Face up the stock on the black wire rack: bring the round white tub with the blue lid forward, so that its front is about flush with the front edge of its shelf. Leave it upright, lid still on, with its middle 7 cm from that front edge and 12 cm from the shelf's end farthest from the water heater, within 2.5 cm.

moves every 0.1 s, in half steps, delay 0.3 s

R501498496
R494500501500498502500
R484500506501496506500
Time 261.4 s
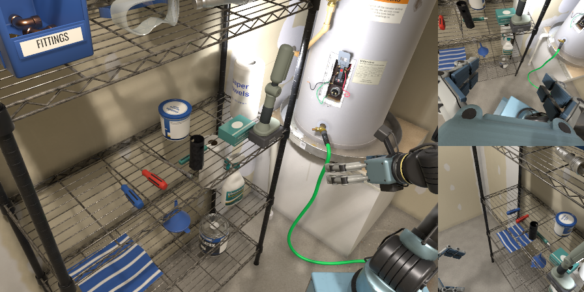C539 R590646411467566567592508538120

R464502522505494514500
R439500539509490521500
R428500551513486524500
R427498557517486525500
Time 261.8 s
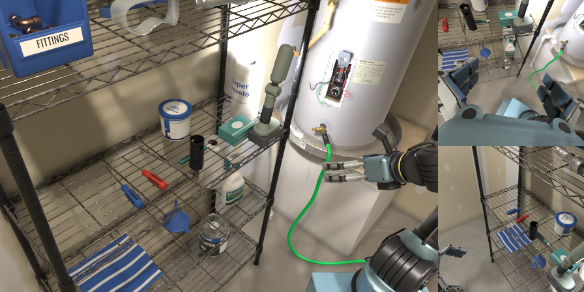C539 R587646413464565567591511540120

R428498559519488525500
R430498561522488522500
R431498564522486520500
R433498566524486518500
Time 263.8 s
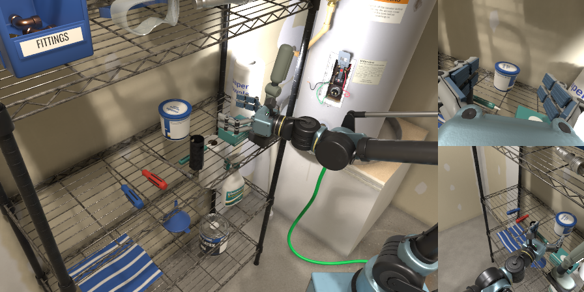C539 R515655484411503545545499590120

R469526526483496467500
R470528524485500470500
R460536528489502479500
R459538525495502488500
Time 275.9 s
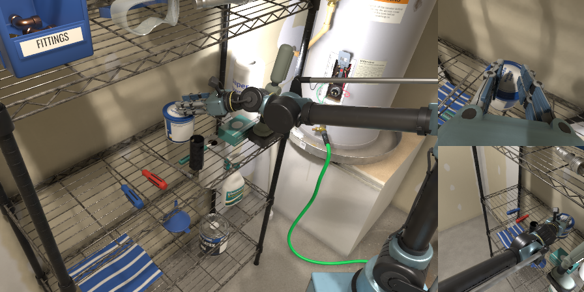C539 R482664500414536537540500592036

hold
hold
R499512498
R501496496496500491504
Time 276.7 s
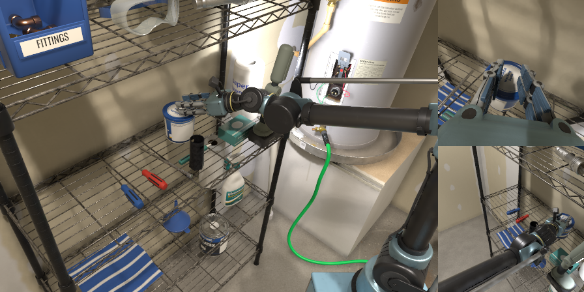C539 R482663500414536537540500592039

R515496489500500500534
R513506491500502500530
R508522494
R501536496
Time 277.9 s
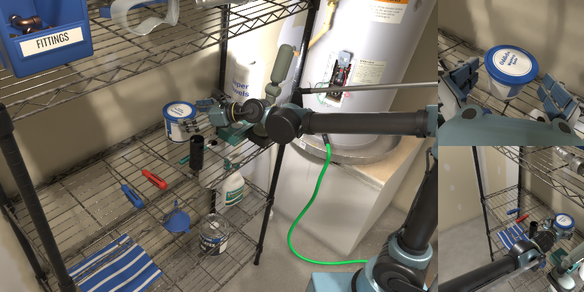C539 R484675499415537537540500592120

R497506497
R492518500
R483532504
R471538510
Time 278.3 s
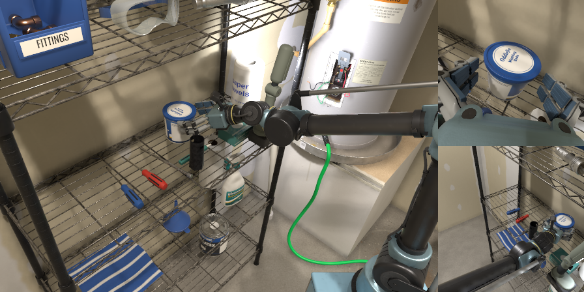C539 R484676499415538537540500592120

R467532511
R467520511
R473510510
R478504507
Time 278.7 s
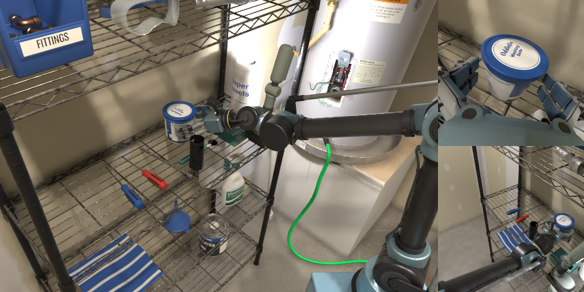C539 R481682501415538537540500592120

hold
hold
hold
R499498498500498500460
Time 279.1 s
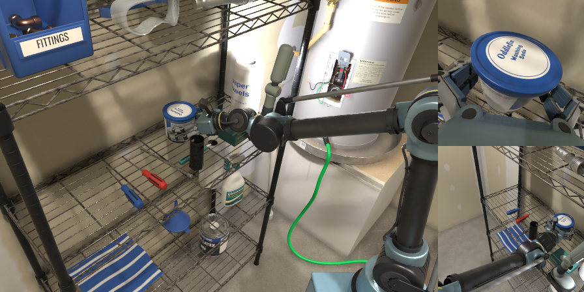C539 R475686503415538537540500592120

R499498498500498500460
R499498498500500500460
R499496498500502500490
R499494496500500500490
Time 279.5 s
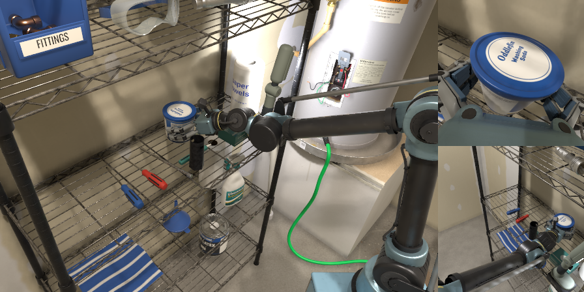C539 R474686503415538537540500592116

R501486496500500500490
R500478498
R500474498500500500500
R501476496
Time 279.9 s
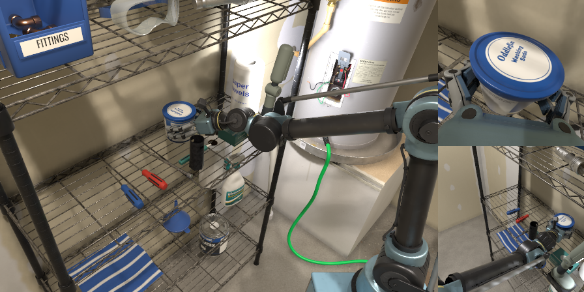C539 R474686503415538537540500592104

hold
R501492496
hold
hold
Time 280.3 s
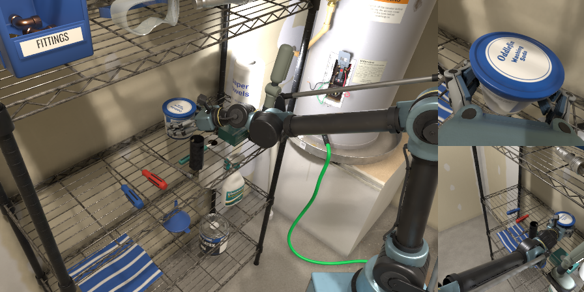C539 R474682503415538537540500592104

R497484495
R491472494500498500500
R482454488500494500500
R474438479500490500500
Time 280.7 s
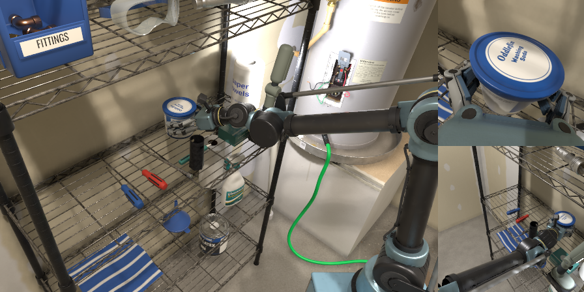C539 R474681503415538537540500592104

R466426461500488500500
R462424444501486502500
R461438423501484502500
R460458408500480502500
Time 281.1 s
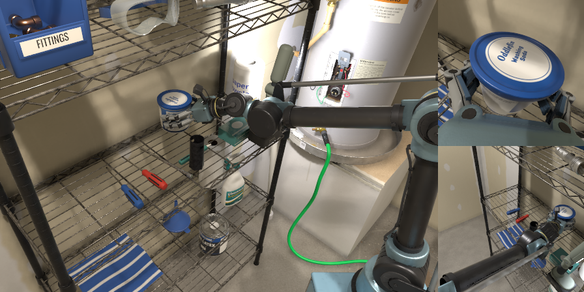C539 R469671500414539532535500594104

R462478402500480502500
R463492398500478502500
R461502396500478500500
R459508398500478500500
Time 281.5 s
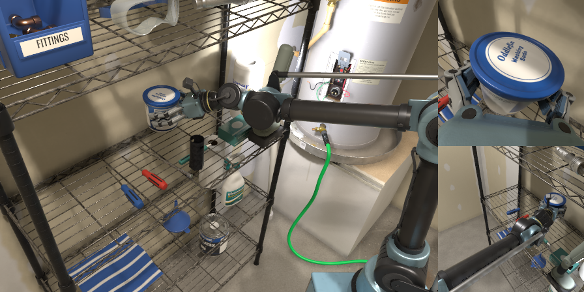C539 R461660484410538521522500597104

R458512400500476500500
R460514402500476500500
R460516400500476500500
R460516400500478500500
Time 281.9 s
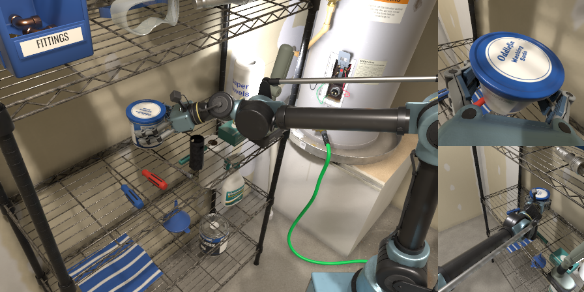C539 R452662462408538506507500600104

R462516400500478500500
R463518398500478500500
R465518399500478500500
R469516398500480500500
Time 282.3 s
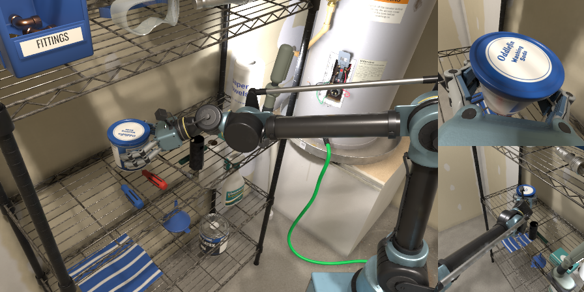C539 R444665441408538491490500599104

R469518398498482500500
R471520398500484500500
R470526400500484500500
R472530403500488500500
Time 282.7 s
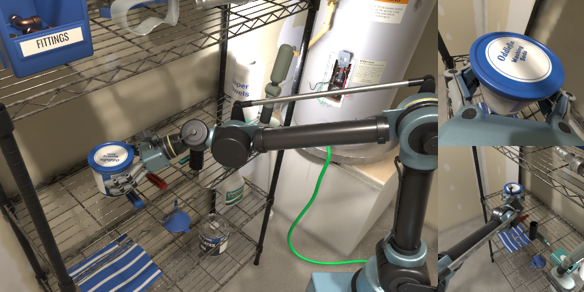C539 R437670419410538477475500597104

R473536413500492500500
R476538426
R483536451
R491532469
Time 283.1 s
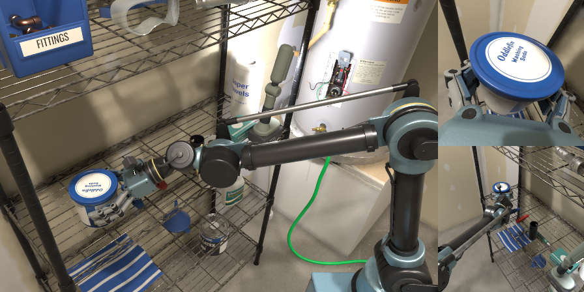C539 R430676398413538468466500594104

R497524487
R499518494
R501508496
hold
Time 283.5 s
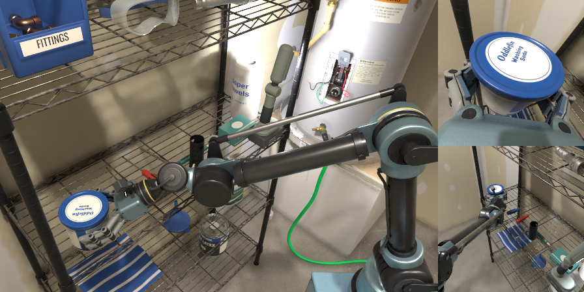C539 R427684389413538467465500594104

hold
R500500498500500500516
hold
hold
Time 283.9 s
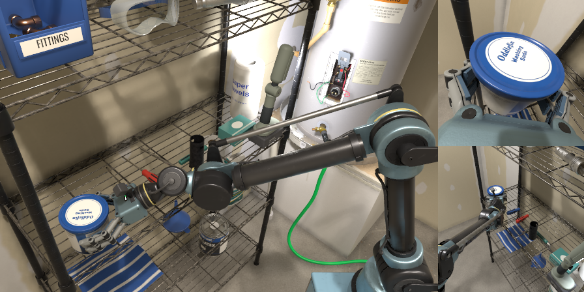C539 R427686388413538467465500594104

hold
R500498498
R510496500
R523492506
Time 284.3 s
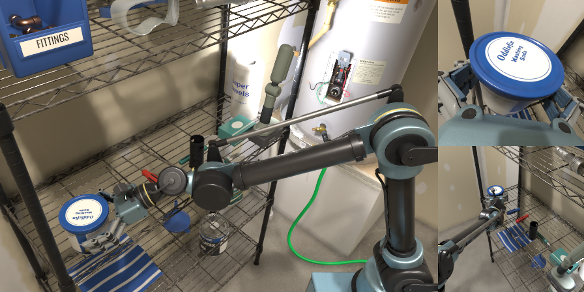C539 R427686388413538467465500594120

R544484513
R561476519
R576468524
R580464525
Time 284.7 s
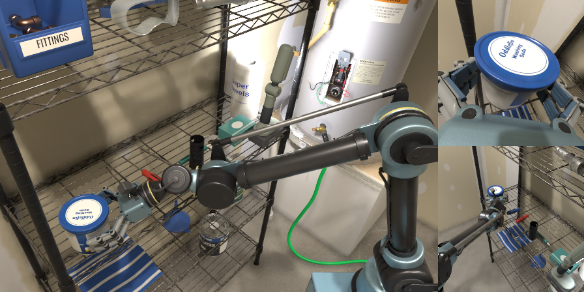C539 R430685390413538467465500594120

R576464524
R567466522
R548476514
R529486507
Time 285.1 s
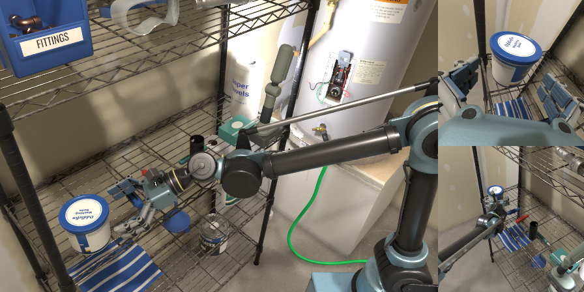C539 R447678396413538467465500594120

R510492502
R502496499
hold
hold
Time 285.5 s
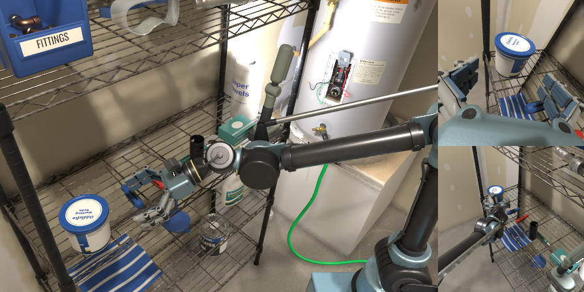C539 R456673399413538467465500594120

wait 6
R500500498
hold
hold
R499500496
hold
hold
hold
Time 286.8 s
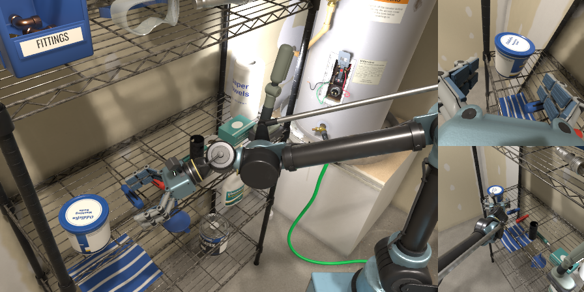C539 R456673399413538467465500594120

hold
hold
hold
hold
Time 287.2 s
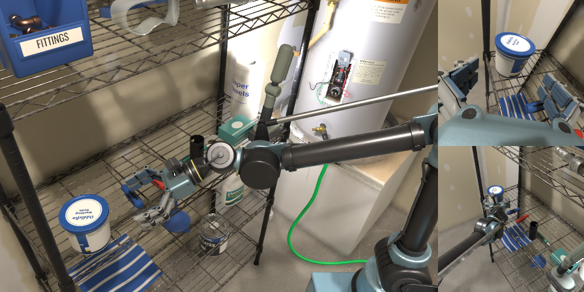C539 R456674399413538467465500594120

hold
